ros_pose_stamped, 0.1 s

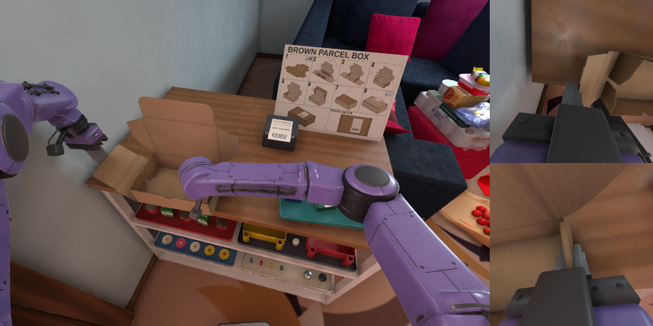R 538 58 823, 52 -13 -84, -25 -97 -1, 14. L 598 405 880, -3 -13 -99, -25 -96 13, 0. Base. Head -2 48. Camera 128 -3 1380, 67 -3 -74, -4 -100 0
right_pose: {position: {x: 0.5383, y: 0.0576, z: 0.8228}, orientation: {x: 0.952, y: -0.121, z: 0.279, w: 0.032}}
right_gripper: {position: 0.0137}
left_pose: {position: {x: 0.5981, y: 0.4054, z: 0.8802}, orientation: {x: 0.990, y: -0.125, z: -0.008, w: 0.066}}
left_gripper: {position: 0.0000}
base: {forward: 0.0000, left: 0.0000, turn_left: 0.000}
head: {pan: -0.043, tilt: 0.841}

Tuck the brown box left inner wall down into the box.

right_pose: {position: {x: 0.5394, y: 0.0577, z: 0.8206}, orientation: {x: 0.950, y: -0.121, z: 0.287, w: 0.033}}
right_gripper: {position: 0.0109}
left_pose: {position: {x: 0.5887, y: 0.3665, z: 0.9079}, orientation: {x: 0.987, y: -0.127, z: -0.012, w: 0.093}}
left_gripper: {position: 0.0021}
head: {pan: -0.045, tilt: 0.840}
